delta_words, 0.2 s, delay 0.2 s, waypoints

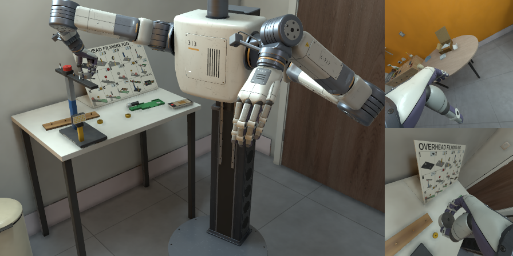R -489 616 1798, -4 100 -7, 51 8 86, 34, tips 15 21 124, 24 70 125, 6 70 125, -10 43 56, -22 41 51. L 125 407 815, 0 100 0, 53 0 84, 96, tips 15 12 123, 21 -106 124, 4 -106 125, -13 -107 122, -28 -104 102. Base. Camera 841, 0 45 90, 100 0 0

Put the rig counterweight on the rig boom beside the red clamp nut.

R left 50 up 110 near 40 tipaway 3 cw 20 tipright 2 close 14t502531490i498485496m500484495r500500500l501499501 L right 1 tipaway 0 B500500500
